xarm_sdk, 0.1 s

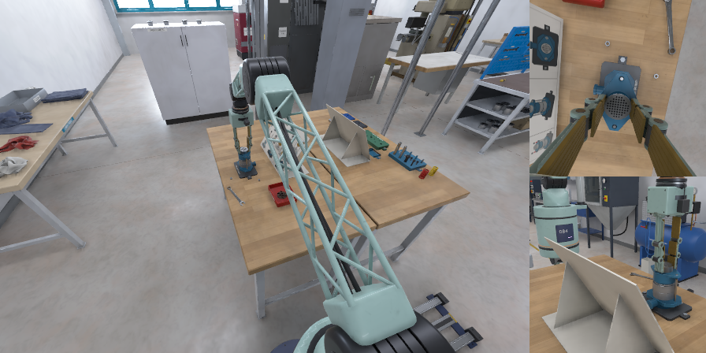R 1081 -48 163, 0 0 -100, -1 100 0, 48. Camera 59 182 858, 70 -25 -66, -34 -94 0
arm.set_servo_cartesian([1080.5, -48.1, 162.7, 180.0, 0.0, -179.5])
arm.set_gripper_position(233)

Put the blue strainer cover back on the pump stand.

arm.set_servo_cartesian([1080.5, -48.1, 156.6, 180.0, 0.1, -179.5])
arm.set_gripper_position(187)
